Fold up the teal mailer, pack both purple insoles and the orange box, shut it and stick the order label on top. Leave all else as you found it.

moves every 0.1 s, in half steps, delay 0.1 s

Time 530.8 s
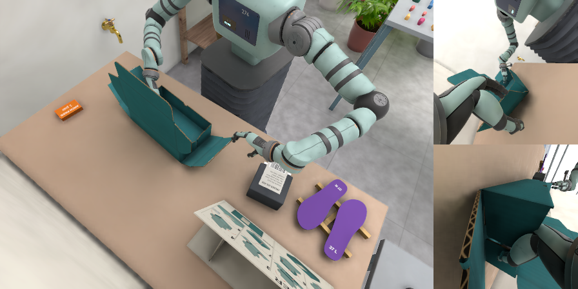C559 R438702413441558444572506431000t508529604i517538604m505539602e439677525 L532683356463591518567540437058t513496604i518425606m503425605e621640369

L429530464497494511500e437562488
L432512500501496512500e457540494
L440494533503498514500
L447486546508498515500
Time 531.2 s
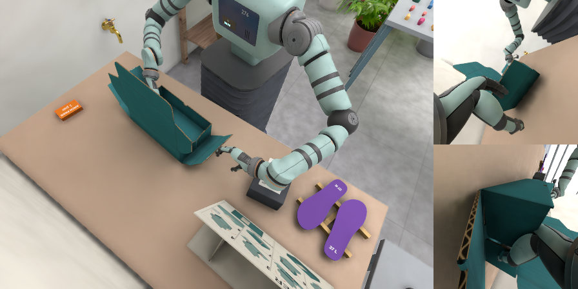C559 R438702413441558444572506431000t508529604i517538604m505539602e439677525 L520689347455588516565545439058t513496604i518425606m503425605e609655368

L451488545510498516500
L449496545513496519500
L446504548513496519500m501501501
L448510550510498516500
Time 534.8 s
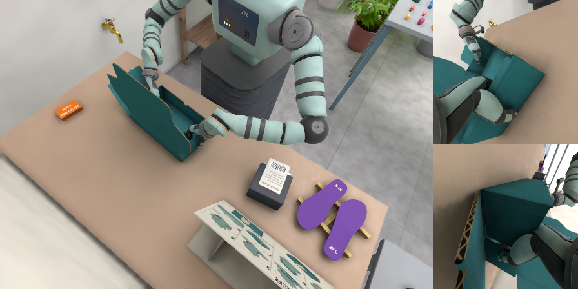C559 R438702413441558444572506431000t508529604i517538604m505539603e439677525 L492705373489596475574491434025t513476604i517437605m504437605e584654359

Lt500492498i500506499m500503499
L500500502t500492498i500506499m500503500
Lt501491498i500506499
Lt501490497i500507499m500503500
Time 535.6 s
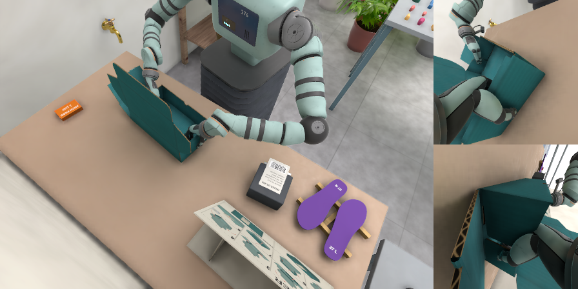C559 R438701413441558444572506431000t509529604i517538604m506539603e439677525 L492705373489596475574491434019t513474604i518442605m504442605e584654359

L502500501506500507500t501484494i499509498
L506498499516500517500t501483494i499510497m500504499
Rt506532484 L507496496518500522500t502482494i500511497m500505499
L507496496515500521500t502483493i500512496m500506498
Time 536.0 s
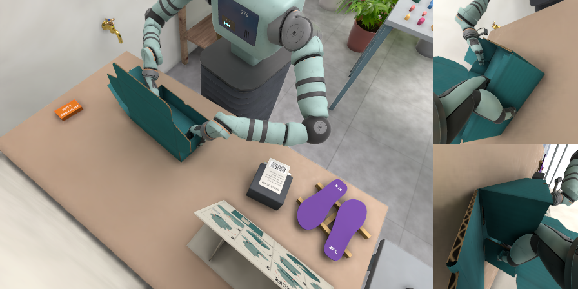C559 R438701413441558444572506430000t509529604i517539604m506539603e439677525 L492705373486597479575496434015t513472603i517443605m504443604e587655360

L505498497512500514500t502483493i500513496
L503500497506500507500m500507497
L502500500503500503500
hold
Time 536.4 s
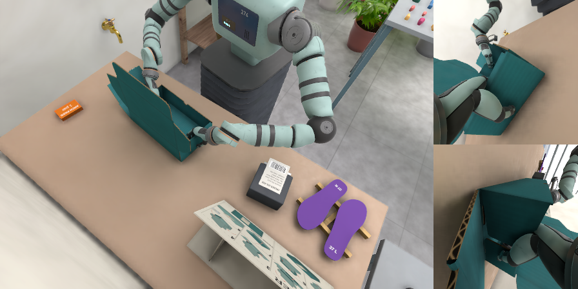C559 R438701413441558444572506430000t508529604i517539604m506539603e439677525 L493704372474596489574513434011t513468603i518445605m504444605e592657362

Lt502484493
Lt502482492i499513495m500507497
Lt503479491i499516495m500509497
Lt503478489i499517494
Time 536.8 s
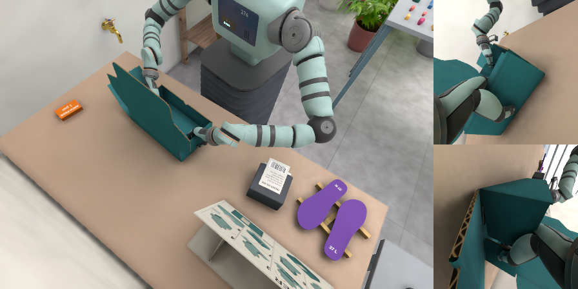C559 R438701413441558444572506430000t508529604i517539604m506539603e439677525 L493704372473596489574513434011t513468603i518445605m504444604e592657362

Lt503476489i499517494m500510497
Lt503475488i499518493m500510496
hold
hold
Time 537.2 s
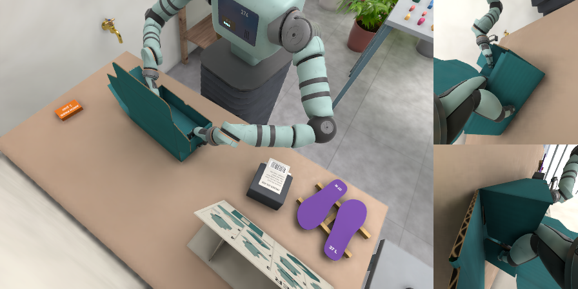C559 R438701413441558444572506430000t508529604i517539604m506539603e439677525 L493704372473596489574513434009t513468603i517447605m504446605e592657362

L499502504492500492500
L498504507486500483500
L496506507483500480500
L496504507483500481500
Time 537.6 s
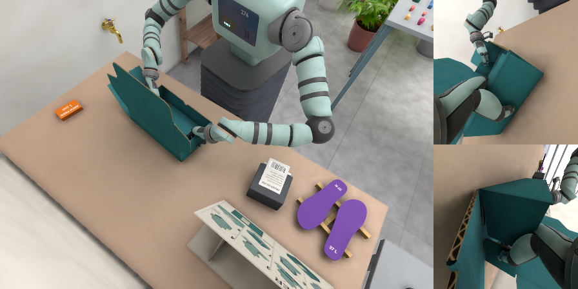C559 R438701413441558444572506430000t508529604i517539604m506539603e439677525 L493705372482597482575502434007t513468603i516448604m504447604e589655360

L497500505497500497500
L500496502512500514500
L504494499517500520500t504475487i501514494
L506496499515500519500
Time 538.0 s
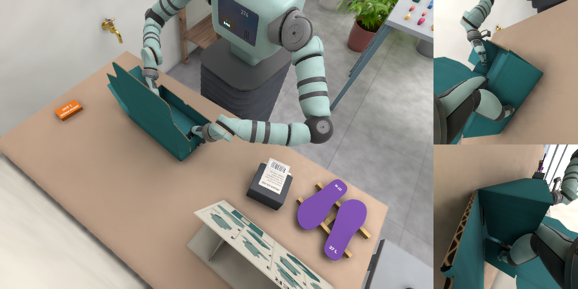C559 R438701413441558444572506430000t508529604i517539604m506539603e439677525 L492704373480597483575504434006t513467603i516449604m504448604e588655360

L504498499509500512500t503478489i501512495m500506497
L502500500505500505500t502485494i500508497m500505498
L502500500503500503500t502483493i499510497
Lt502485494i499509497
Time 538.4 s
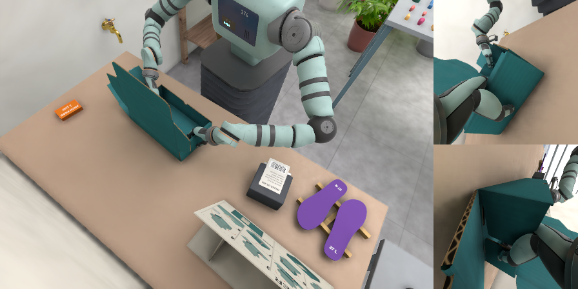C559 R438701413441558444572506430000t508529604i517539604m506539603e439677525 L493704372474596489574513434006t513467603i518448604m504448604e592656361

Lm500506497
Li500510496
Lt502483493i500512496m500508496
hold
hold
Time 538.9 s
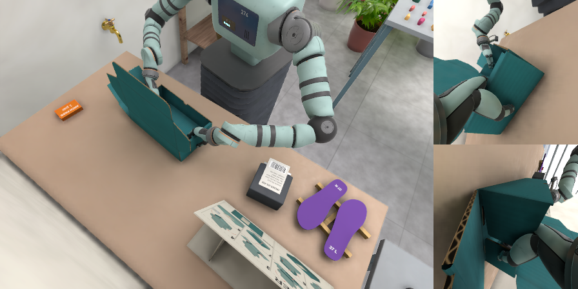C559 R438701413441558444572506430000t508529604i517539604m506539603e439677525 L493704372473596490574514434006t513466603i518448605m503447604e592657362

Rt505531485
L499500502495500495500
L497502505488500486500
L496504507483500480500t503481491i499514495m500509496
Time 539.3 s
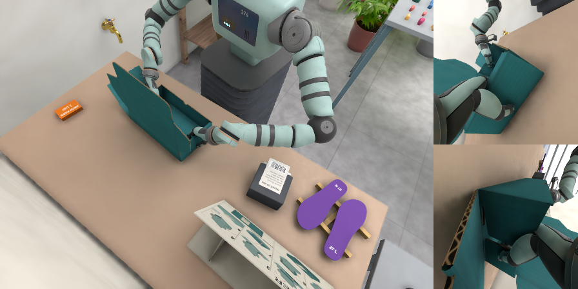C559 R438701413441558444572506430000t508529604i517539604m506539603e439677525 L493704372476596487575510434005t513466603i518448605m503448604e591656361

L496506507480500478500t503477489i499515494
L497502505t504474486i499516493m501509496
L499498502506502507500
L500496500515500519500
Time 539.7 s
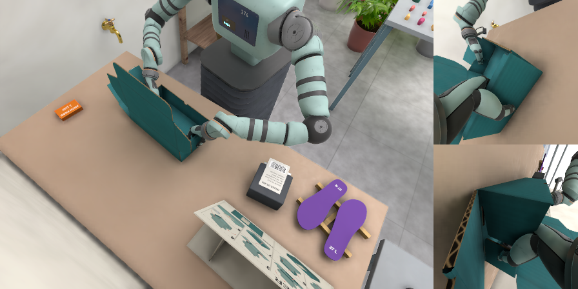C559 R438702413441558444572506430000t508529604i517539604m506539603e439677525 L492705373486597478575496434003t514467603i519451604m504450603e586653359

L503496497517500520500t503474486
L506496499514500515500
L504498499506500509500t502478489i497513495m500507497
L502498500503500505500t501484493i497510496m499506497
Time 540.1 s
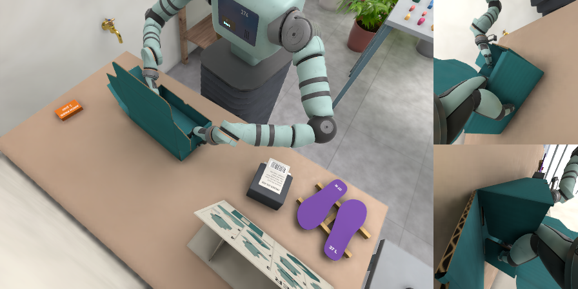C559 R438701413441558444572506430000t508529604i517539604m506539603e439677525 L493704372474596489574512434003t514466603i520450605m504449604e591656361

hold
Lt502481491i499512495m500508496
Lt503483492i500511495m501507496
Lt503480491i500513495m501508496
Lt504477488i500515493m500509495
Lt503480491i500513495m500508496
Lt504478488i499515493m500509495
Lt504476488i499516493m500510495
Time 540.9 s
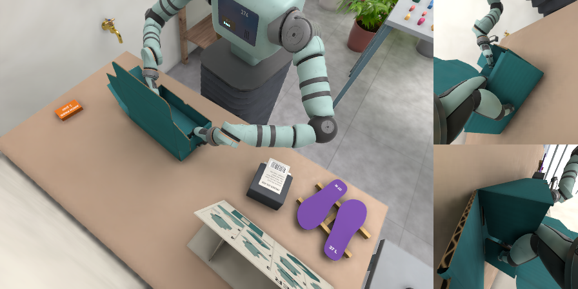C559 R438701413441558444572506430000t508529604i517539604m506539603e439677525 L493704372473596490574514434003t513465603i518450605m504449604e592656361

L500506502t503480491i499513495m500509496
L497520505t503483493i500511496m500508497
L497524505t503485494i500510496m500507497
L499526504t502485493m500504499
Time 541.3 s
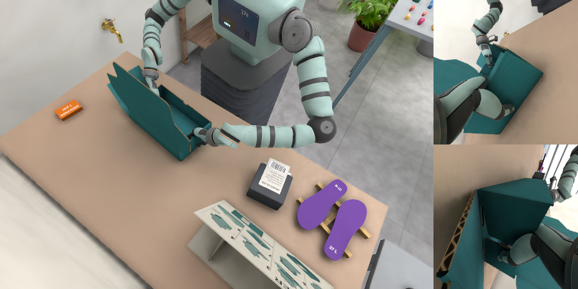C559 R438701413441558444572506430000t508529604i517539604m506539603e439677525 L493705372472596490574515434003t512466603i517450605m504449604e592657362

L499532502t502486494i500509497m500503499
L499534502i500508497
L499534502t503487495
hold
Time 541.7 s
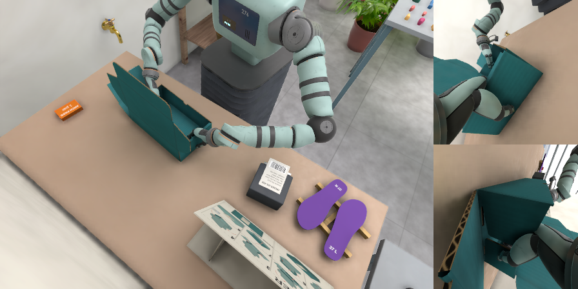C559 R438701413441558444572506430000t508529604i517539604m506539603e439677525 L493706373472596491574515435004t511466603i517450604m503449604e592658362

Lt503487495i501507497
hold
Lt503488495i500507498m500502499
L497526503t503491497i500504499m500501500
L495512505499500502500t502493498i500503499
L494510508501500504500t502495499i500502499m501500500
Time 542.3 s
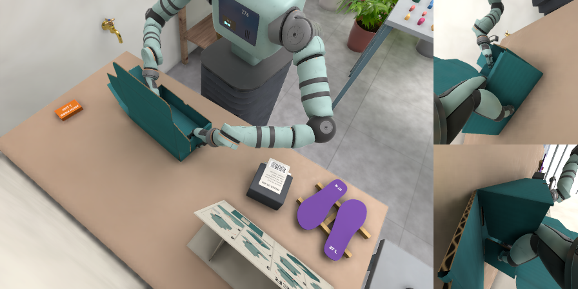C559 R438701413441558444572506430000t508529604i517539604m506539603e439677525 L492706373472596492574516435005t511467603i518450604m503449604e591658362

L494516508t502496499i500501500
L495522505i500499500m500499500
L497528505t502496499
L497530505
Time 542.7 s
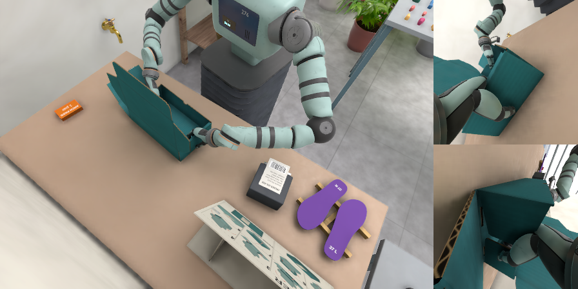C559 R438701413441558444572506430000t508529604i517539604m506539603e439677525 L492706373470595493574518435007t512470604i518450604m504449604e592658362

L497530503496500499500
Lt502496499m500499500
hold
hold
L499524502493500498500t502489497i500505499m500502500
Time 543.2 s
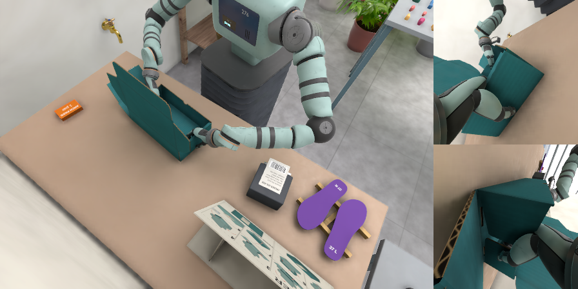C559 R438701413441558444572506430000t508529604i517539604m506539603e439677525 L492706373470595494573519435009t512471604i518449604m503447604e592659363

L499518502493500496500t503479491i499511496m500506498
L497512503493500496500t505470485i499517493m500509497
L497508505493500496500
L497506505i499515493
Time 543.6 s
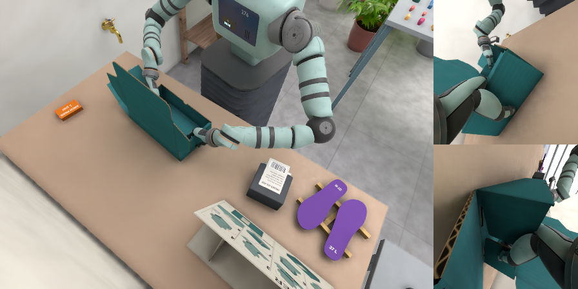C559 R438701413441558444572506430000t508529604i517539604m506539603e439677525 L492706373472596493574517434004t512468604i517452604m503450604e591658362

Li499516493m501507497
L499508502496498499500
hold
hold
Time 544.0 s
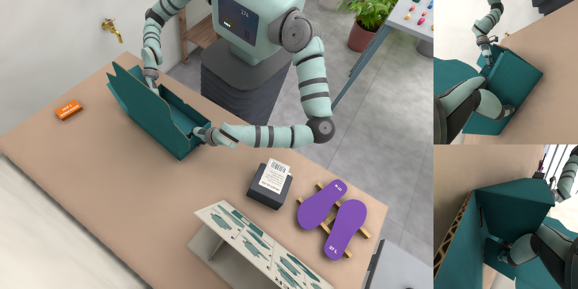C559 R438701413441558444572506430000t508529604i517539604m506539603e439677525 L492706373472596491574515434003t512467604i519451604m504450604e591658362

hold
R498504499t503526489i498485492m499496498
R497504497t502522491i498488494m498497498
R495502495t502520493i499489495m498498499
R494502493t501517494i498490496 L500508502
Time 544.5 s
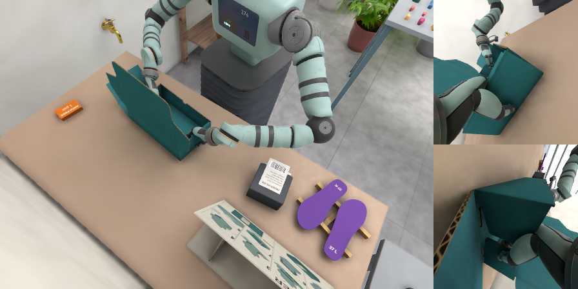C559 R437701413441558444572506430000t508529604i518539605m505539603e439677525 L492705373472596491574515435003t513467604i521452604m504450604e591658362

R494502493t501516495i498491496m500497498
R497502495t501515495
Rt500515495i498493497
Rm501498499
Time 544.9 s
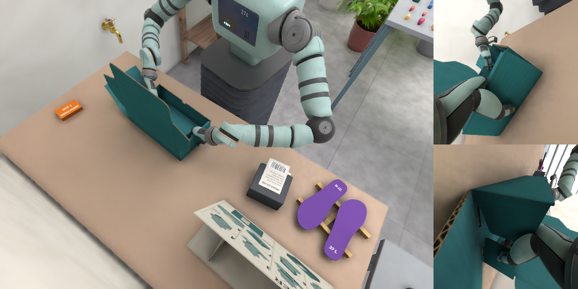C559 R436701412441558444572506430000t508528605i516539604m503539603e438677523 L492705374472596490574515435003t513467604i521451604m504450604e591658362

Rt501514495i501493497 Li496517491
Ri499494497
Ri498495498m500499500
R500506500
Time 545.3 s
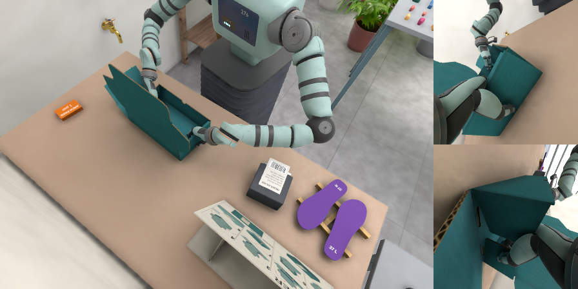C559 R436701412441558444572506430000t508527605i518538604m504539603e438677523 L492706374473596491574515435003t513467604i517451604m504450604e591658362

R500508500t500514496
R500510500i500494497m500499499 Li501516492m500507496
R500512500
R498514500
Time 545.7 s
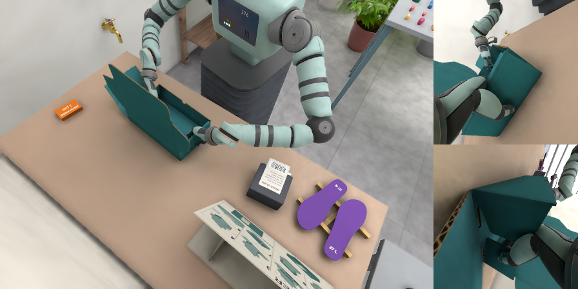C559 R436701412441558444572506431000t507528604i517540605m504539603e438677523 L492706374473596491574515434003t512467603i514451604m504450604e591657362

R498514500
R498514500
hold
hold
R498510499 L497512503499496502500
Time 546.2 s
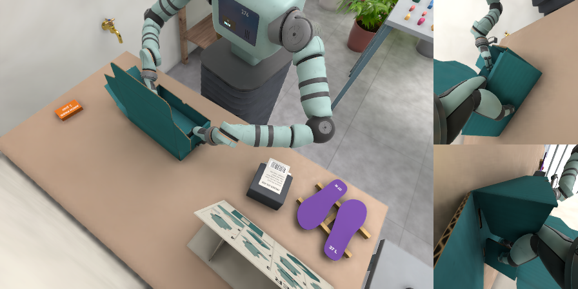C559 R437702412441559445572506430000t507528604i519540605m504540603e438677523 L492706374473596491574515434003t512467603i514451604m504450604e591658362

R498506499 L495518505499494502500
R498502499 L495524505499496502500
R498500500t502513496i498492496 L495528505
L495528505
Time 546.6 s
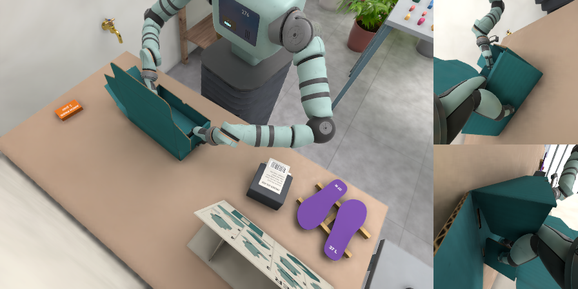C559 R437702412441559445572507430000t507528604i519540605m504540603e438677523 L492706374472596491575516436003t512468604i514452603m504451604e591658362

L497530505
R498502499
hold
hold
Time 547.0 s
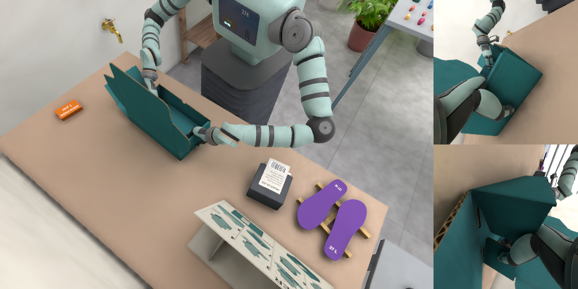C559 R437701412441558444572506430000t508529604i518541605m504540603e438677523 L492706374472596492576517437004t511468604i514452603m504451603e591658362

L495530503t505477489i503511496m500504498
Lt504482492i503508497m500503499
L495532505t503485494i502506498m500502499
Lt503487496i501505499m500501500
Lt503488496i500503499
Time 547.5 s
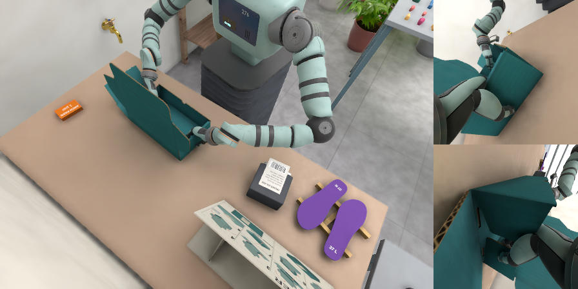C559 R437701412441558444572506430000t508529604i518541605m504540603e438677523 L491706374472596492576517437005t511469604i517452604m503451604e591659362

L495534505t503489497m500500501
Lt503490497i500502499
Lt503490497i500501500
Lt503490497m500499500
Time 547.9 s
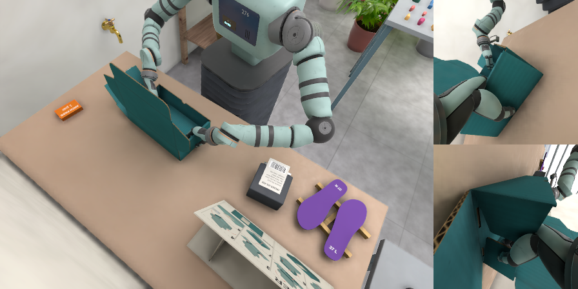C559 R437701412441558444572506430000t508529604i518541605m504540603e438677523 L491706375472596492576517437006t511470604i517452604m503450605e591659363

hold
Lt503491498
hold
hold
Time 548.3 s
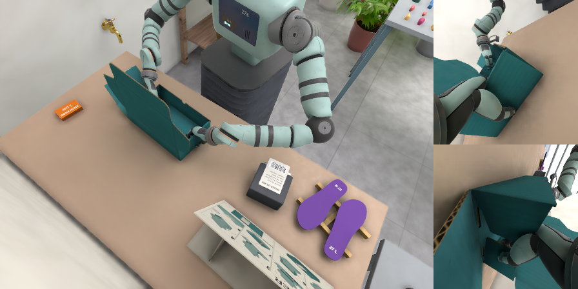C559 R437701412441558444572506430000t508529604i518541605m504540603e438677523 L491706375472596492576517437007t511471604i517452604m503449604e591659363

Rt501510497i499492497 L499528502
Rt500504499i499497499m500499500 L499524502t503483494i500505498m500503499
Rt500499500i500501500m500501500 L497520503t505473488i500511495m500506497
Rt500499500 L497516503t506469484i499514493m500507496
Rt500499500i500502500m500502500 Lt506469484i499515493m500507497
